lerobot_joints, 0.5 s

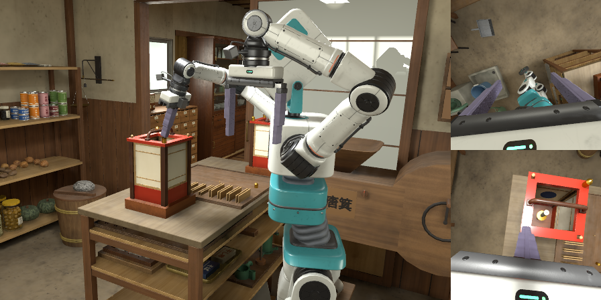R joints 127 12 -101 73 106 -94 79, 538 -65 332, 32 -11 -94, -36 -93 -1, 0. L joints 37 143 -1 104 -33 115 -112, 176 400 431, 0 0 -100, 87 -50 1, 128. Torso joints 395. Base. Camera 111 1350 604, 13 -97 -22, -99 -14 3
{"right_j1.pos": 127.0, "right_j2.pos": 11.6, "right_j3.pos": -101.3, "right_j4.pos": 72.6, "right_j5.pos": 106.4, "right_j6.pos": -94.0, "right_j7.pos": 79.0, "right_grip.pos": 0, "left_j1.pos": 37.5, "left_j2.pos": 142.9, "left_j3.pos": -1.3, "left_j4.pos": 104.4, "left_j5.pos": -32.7, "left_j6.pos": 114.8, "left_j7.pos": -111.6, "left_grip.pos": 100, "t1.pos": 394.9, "forward.pos": 0.0, "left.pos": 0.0, "turn_left.pos": 0.0}

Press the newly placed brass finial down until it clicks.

{"right_j1.pos": 128.5, "right_j2.pos": 10.9, "right_j3.pos": -99.3, "right_j4.pos": 67.6, "right_j5.pos": 108.1, "right_j6.pos": -98.9, "right_j7.pos": 74.2, "right_grip.pos": 0, "left_j1.pos": 37.4, "left_j2.pos": 143.0, "left_j3.pos": -1.2, "left_j4.pos": 104.1, "left_j5.pos": -32.6, "left_j6.pos": 115.0, "left_j7.pos": -111.7, "left_grip.pos": 100, "t1.pos": 394.1, "forward.pos": 0.0, "left.pos": 0.0, "turn_left.pos": 0.0}
